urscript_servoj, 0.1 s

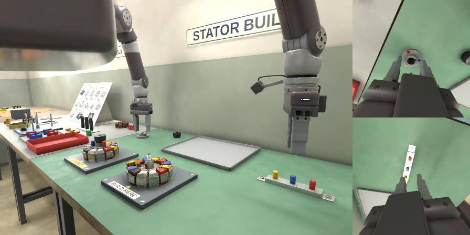R joints 6 54 29 70 0 27 46, 505 -234 111, 0 0 -100, -78 -63 0, 31. L joints 35 63 33 61 0 23 3, 414 438 40, -1 0 -100, 62 -78 0, 50. Torso joints 859. Base. Camera 36 -474 259, 52 84 -17, 84 -53 -2
servoj([0.1011, 0.9433, 0.5073, 1.2134, -0.0073, 0.4764, 0.7985]) # right
rq_move(171) # right
servoj([0.6142, 1.1048, 0.5792, 1.0587, -0.0048, 0.4037, 0.0606]) # left
rq_move(119) # left
set_torso([0.859])
set_base([0.000, 0.000, 0.0000])

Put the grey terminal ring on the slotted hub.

servoj([0.6141, 1.1133, 0.5783, 1.0527, -0.0056, 0.4017, 0.0609]) # left
